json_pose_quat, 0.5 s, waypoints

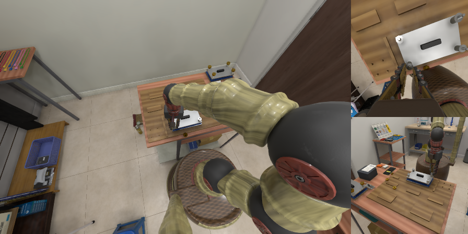R 335 121 95, -4 1 -100, -24 -97 0, 20. Camera 36 179 763, 46 -10 -88, -21 -98 0
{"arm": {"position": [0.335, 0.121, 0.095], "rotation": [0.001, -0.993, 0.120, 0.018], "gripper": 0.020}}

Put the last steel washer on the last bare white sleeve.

{"arm": {"position": [0.335, 0.120, 0.091], "rotation": [0.001, -0.993, 0.120, 0.017], "gripper": 0.027}}
